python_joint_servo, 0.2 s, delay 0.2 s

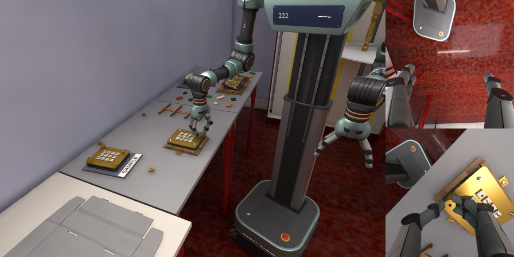R joints -9 9 102 9 -92 23, 367 -279 53, 1 1 -100, 93 -36 0, 11, tips 0 -16 145, 12 11 146, -12 13 146. L joints -28 5 128 4 -99 -75, 263 250 115, 0 0 -100, -21 98 0, 126, tips 0 75 145, 12 -74 147, -12 -74 147. Torso joints 924. Base. Camera 1011 319 621, -60 -60 -53, -68 73 -6
right.servo_j([-0.164, 0.150, 1.772, 0.155, -1.599, 0.401])
right.gripper.move(0.011)
right.move_thumb(0.000, -0.016, 0.145)
right.move_index(0.012, 0.011, 0.146)
right.move_middle(-0.012, 0.013, 0.146)
left.servo_j([-0.490, 0.079, 2.228, 0.069, -1.736, -1.309])
left.gripper.move(0.126)
left.move_thumb(0.000, 0.075, 0.145)
left.move_index(0.012, -0.074, 0.147)
left.move_middle(-0.012, -0.074, 0.147)
torso.move(0.924)
base.move(0.000, 0.000, 0.000)

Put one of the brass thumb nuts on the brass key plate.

right.servo_j([-0.165, 0.150, 1.774, 0.153, -1.602, 1.318])
right.gripper.move(0.000)
right.move_thumb(0.000, -0.005, 0.141)
right.move_index(0.012, 0.003, 0.143)
right.move_middle(-0.012, 0.004, 0.143)
